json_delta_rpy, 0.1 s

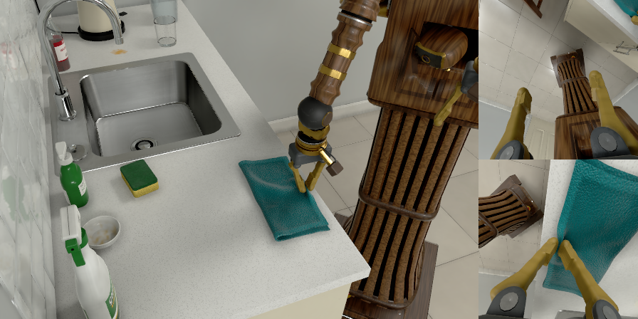R 475 -222 941, 0 0 -100, 67 -75 0, 3. L 414 70 1166, 0 0 -100, 0 -100 0, 100. Camera 1229 -46 1677, -69 -32 -65, -42 91 0

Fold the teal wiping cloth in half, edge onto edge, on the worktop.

{"right": {"position": {"x": 0.1, "y": -0.6, "z": 0.1}, "rotation": {"roll": -0.1, "pitch": 0.1, "yaw": 0.0}, "grip": 0.16}}
